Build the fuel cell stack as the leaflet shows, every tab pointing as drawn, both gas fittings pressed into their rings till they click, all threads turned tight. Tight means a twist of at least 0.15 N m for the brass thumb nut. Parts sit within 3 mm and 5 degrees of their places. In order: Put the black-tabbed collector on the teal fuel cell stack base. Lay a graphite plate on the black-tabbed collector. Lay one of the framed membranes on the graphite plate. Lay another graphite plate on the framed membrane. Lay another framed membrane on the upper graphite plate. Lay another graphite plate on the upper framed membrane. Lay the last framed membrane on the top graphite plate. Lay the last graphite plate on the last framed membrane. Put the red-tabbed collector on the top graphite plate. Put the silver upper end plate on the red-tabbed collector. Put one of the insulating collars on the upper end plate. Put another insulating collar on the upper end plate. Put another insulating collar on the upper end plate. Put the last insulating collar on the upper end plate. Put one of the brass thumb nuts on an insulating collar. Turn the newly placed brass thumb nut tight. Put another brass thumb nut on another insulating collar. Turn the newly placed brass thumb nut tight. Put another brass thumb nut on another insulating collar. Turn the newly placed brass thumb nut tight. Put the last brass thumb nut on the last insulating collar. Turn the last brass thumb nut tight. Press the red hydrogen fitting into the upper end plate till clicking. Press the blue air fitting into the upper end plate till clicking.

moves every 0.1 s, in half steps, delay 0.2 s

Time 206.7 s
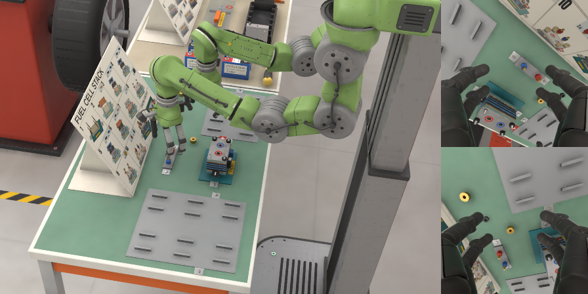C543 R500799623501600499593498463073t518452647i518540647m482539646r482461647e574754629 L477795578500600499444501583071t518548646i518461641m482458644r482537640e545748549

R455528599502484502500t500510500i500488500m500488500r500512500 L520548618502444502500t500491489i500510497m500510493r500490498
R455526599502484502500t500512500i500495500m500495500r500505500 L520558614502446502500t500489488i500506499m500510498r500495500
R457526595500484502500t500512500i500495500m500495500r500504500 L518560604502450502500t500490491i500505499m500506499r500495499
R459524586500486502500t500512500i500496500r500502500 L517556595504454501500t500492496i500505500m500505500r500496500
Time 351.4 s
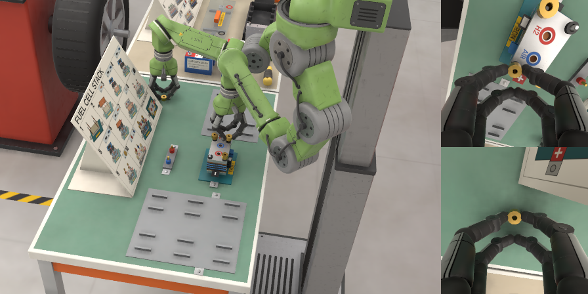C543 R467820663499600500400499490014t518485647i518516647m482505643r482493643e542763642 L520800592500600500401500487014t519515646i518485646m482494642r482506643e560760529

L519498493500618500500t500492497i500512495m500502499r500498499
L519498489500620500500t500490496i500515494m500505498r500495498
L516498486500620500500t499488495i500517492m500508496r500492496
L512498484500620500500t499487494i500520491m500510495r500490495
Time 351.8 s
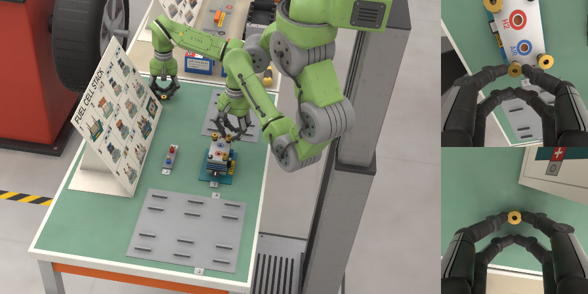C543 R467820663499600500400499490014t518485647i518516647m482505643r482493643e542763642 L524800591500600500423500563015t519516646i518484646m482493643r482507643e561756526

L510498483500618500500t500485493i500521490m500511494r500489494
L505498481500618500500
L501498480500620500500e512484486
L497498480500620500500e511494490
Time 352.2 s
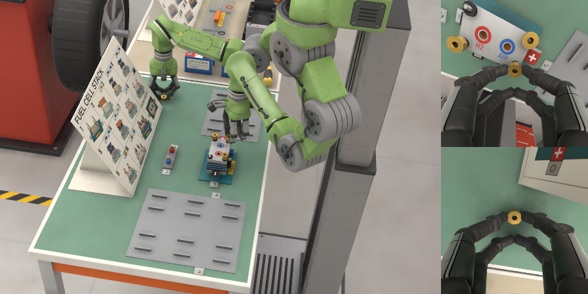C543 R467820663499600500400499490014t518485647i518516647m482505643r482493643e542763642 L525800587500600500496500600014t519515646i518485646m482494642r482506642e564752522

L494498483500620502500e509500495
Rt500511496 L492498485500608502500e508500497
L492498489500584500500e506498499
Lt500493497i500511496m500506498r500495498
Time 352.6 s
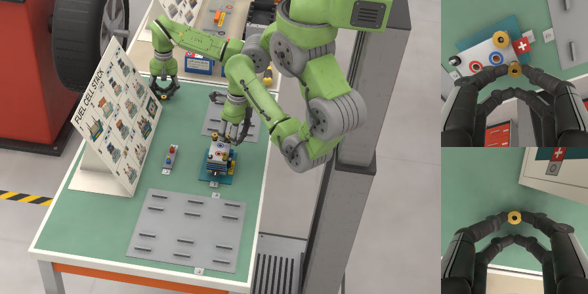C543 R467820663499600500400499490014t518485647i518516647m482505643r482493643e542763642 L524800584500600500570500571014t519515646i518485646m482494642r482506642e566751520

L504498499500490500500t500499500i500500501m500501500r500499500
L509498505500442502500t500501500i500499500m500499500r500501500
L512498511500406502500t500501500i500498500m500499500r500501500
L512498514500388500500t500502499i500498499m500498499r500502499
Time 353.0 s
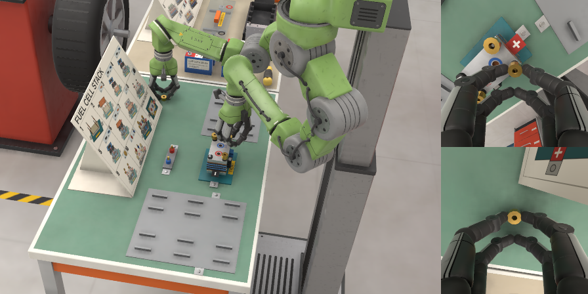C543 R467820663499600500400499490014t518485647i518516647m482505643r482493643e542762642 L524800584500600500571500570017t519517647i518483647m482493643r482507643e566752520

L508498517500382500500r500502500
L504500518500380500500
L500500518500380500500m500494502r500505502
Rt500510496i500484493m500496498r500504498 L496500517500380500500t500500501m500492504r500508503
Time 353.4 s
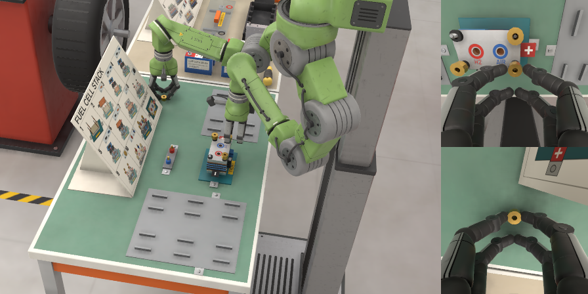C543 R467820663499600500400499490014t518485647i518516647m482505643r482493643e542763642 L526800587500600500498500600021t519519646i518482646m482491642r482509643e563756522

Ri500484494 L492500515500382500500i500499501m500492504r500508503
L490500514500382500500m500494502r500506502
Rt500511496m500495498 L488498512500380500500t499501500r500504501e491510519
Rr500505498 L485498508500380500500e494500515
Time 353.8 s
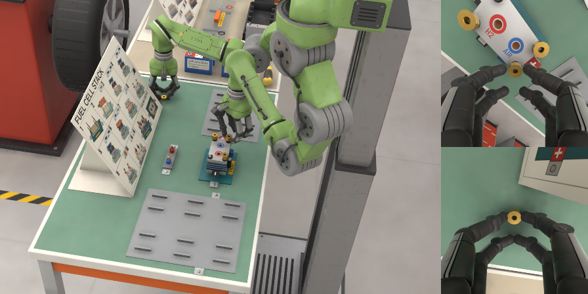C543 R467820663499600500400499490014t518485647i518515647m482505643r482493643e542763642 L524800591500600500424500565022t519519647i518481647m482483646r482517646e561760527

L482500502500382500500e496498513
L486500500500394500500t500495500i500505500m500504501r500496501e497498508
L490500497500416500500e499500506
L494498499500446500500t500495500i500506500m500504500r500495500e499500504
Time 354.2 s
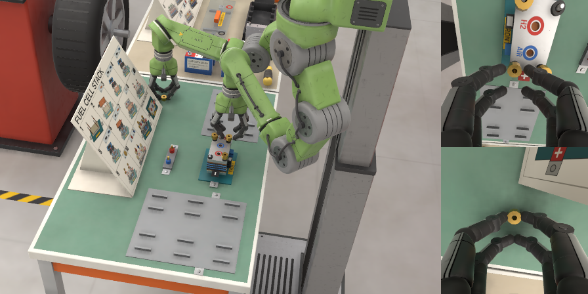C543 R467820663499600500400499490014t518485647i518516647m482505643r482493643e542762642 L520800592500600500401500489021t518519647i518481647m482482646r482518646e560760529

L498498498500474500500t500497499i500505498m500504498r500496498
Lt500491496i500514494m500512495r500488495
Rt500510496i500485494m500496498r500504498 Lt500486493i500521490m500518491r500482491
Lt500486493i500521490
